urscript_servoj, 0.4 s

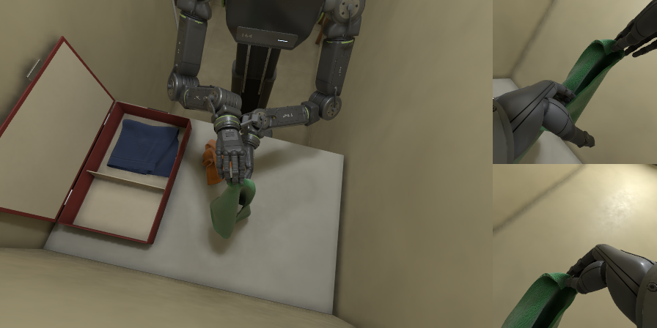R joints 34 12 -30 114 -13 -50 33, 621 -50 547, 83 18 -53, 52 11 85, 1, tips 14 32 105, 19 45 106, 4 46 107, -10 38 102, -23 40 92. L joints 32 12 -60 101 -37 -56 151, 570 -76 406, 64 -76 -14, -76 -65 0, 71, tips 13 3 105, 18 -81 106, 3 -81 105, -10 -81 102, -23 -79 90. Torso joints 935. Base. Camera 792 -73 1097, -36 7 -93, -8 99 10
servoj([0.5909, 0.2120, -0.5304, 1.9958, -0.2241, -0.8759, 0.5841]) # right
rq_move(253) # right
set_thumb([0.014, 0.032, 0.105]) # right
set_index([0.019, 0.045, 0.106]) # right
set_middle([0.004, 0.046, 0.107]) # right
set_ring([-0.010, 0.038, 0.102]) # right
set_little([-0.023, 0.040, 0.092]) # right
servoj([0.5498, 0.2035, -1.0398, 1.7700, -0.6394, -0.9824, 2.6340]) # left
rq_move(31) # left
set_thumb([0.013, 0.003, 0.105]) # left
set_index([0.018, -0.081, 0.106]) # left
set_middle([0.003, -0.081, 0.105]) # left
set_ring([-0.010, -0.081, 0.102]) # left
set_little([-0.023, -0.079, 0.090]) # left
set_torso([0.935])
set_base([0.000, 0.000, 0.0000])

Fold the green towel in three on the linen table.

servoj([0.5904, 0.2122, -0.5301, 1.9964, -0.2242, -0.8748, 0.5846]) # right
rq_move(255) # right
set_thumb([0.018, 0.068, 0.083]) # right
set_index([0.014, 0.020, 0.094]) # right
set_middle([0.004, 0.033, 0.100]) # right
set_little([-0.023, 0.039, 0.092]) # right
servoj([0.5664, 0.1733, -1.0369, 1.7228, -0.6416, -0.9682, 2.6369]) # left
set_index([0.018, -0.081, 0.105]) # left
set_little([-0.023, -0.082, 0.089]) # left
set_base([0.000, 0.000, 0.0002])
